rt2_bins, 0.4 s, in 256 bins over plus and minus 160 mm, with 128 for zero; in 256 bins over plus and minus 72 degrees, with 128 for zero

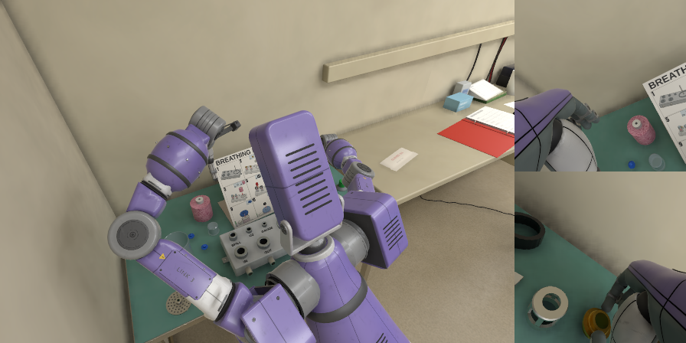R 605 -598 10, 0 0 -100, 97 -25 0, 15, tips 17 26 106, 17 68 108, 6 44 70, -10 40 61. L 486 50 398, 0 0 -100, -100 0 0, 96, tips 15 12 123, 21 -106 124, 4 -106 125, -13 -107 122. Base. Camera -171 349 910, 63 -48 -61, -64 -76 -7

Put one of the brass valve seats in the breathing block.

0 128 129 155 128 128 129 255 128 128 128 128 127 128 128 128 126 128 129 126 128 128 128 128 128 128 0 128 128 128 128 128 128 128 128 128 128 128 128 128 128 128
